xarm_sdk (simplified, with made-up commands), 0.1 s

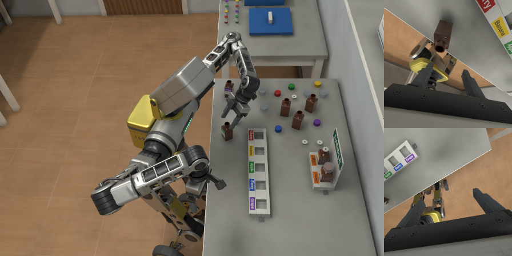R 281 -290 326, 0 0 -100, 0 -100 0, 110. L 215 189 152, -36 -38 -85, 73 -68 0, 66. Base. Camera 588 -893 1469, -30 58 -76, 92 37 -8
right.set_servo_cartesian([280.7, -290.1, 325.8, -179.9, 0.0, 0.0])
right.set_gripper_position(850)
left.set_servo_cartesian([214.8, 188.5, 152.3, 179.9, 31.5, 46.8])
left.set_gripper_position(509)
base.move(0.0, 0.0, 0.0)

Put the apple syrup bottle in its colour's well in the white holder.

right.set_servo_cartesian([280.7, -290.3, 325.7, -180.0, 0.0, 0.0])
left.set_servo_cartesian([199.8, 209.9, 131.9, 180.2, 34.2, 50.9])
